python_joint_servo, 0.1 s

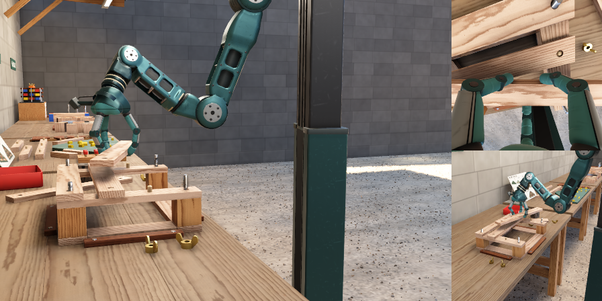R joints -12 14 115 30 -100 143, 448 133 153, 0 0 -100, -47 -88 0, 61, tips 0 -35 151, 30 17 151, -40 23 153. Torso joints 783. Base. Camera 173 1365 306, -2 -99 -13, -100 2 0
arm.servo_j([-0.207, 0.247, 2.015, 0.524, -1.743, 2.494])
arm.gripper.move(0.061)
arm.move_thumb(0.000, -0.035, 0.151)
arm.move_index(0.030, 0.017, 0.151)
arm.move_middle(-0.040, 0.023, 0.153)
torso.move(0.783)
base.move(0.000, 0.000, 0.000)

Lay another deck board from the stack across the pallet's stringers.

arm.servo_j([-0.339, 0.206, 2.056, 0.536, -1.754, 2.477])
arm.gripper.move(0.046)
arm.move_thumb(0.000, -0.029, 0.149)
arm.move_index(0.020, 0.012, 0.148)
arm.move_middle(-0.019, 0.011, 0.147)
